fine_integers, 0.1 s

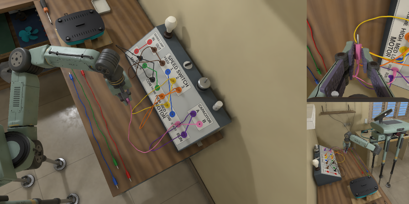R 676 48 160, 17 -21 -96, 98 -1 17, 13. Base. Camera 531 -303 1008, 26 31 -91, 88 -46 10
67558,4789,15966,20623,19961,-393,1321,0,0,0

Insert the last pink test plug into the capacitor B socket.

70693,-998,18199,19536,17920,-1261,800,26,-3,0
